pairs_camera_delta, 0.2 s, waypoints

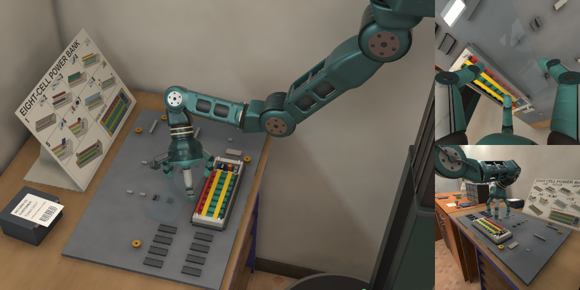R -71 98 1637, 12 72 68, -5 -68 73, 96, tips 0 -53 152, 59 34 152, -41 24 152. Base. Camera 1267, 0 -73 -68

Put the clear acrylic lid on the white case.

position x=-16 y=+12 z=-14 rotation rx=-0.6 ry=-10.7 rz=-5.4 grip=-15 thumb thumb_x=+0 thumb_y=+8 thumb_z=-1 index index_x=-28 index_y=-16 index_z=-2 middle middle_x=+14 middle_y=-8 middle_z=-3
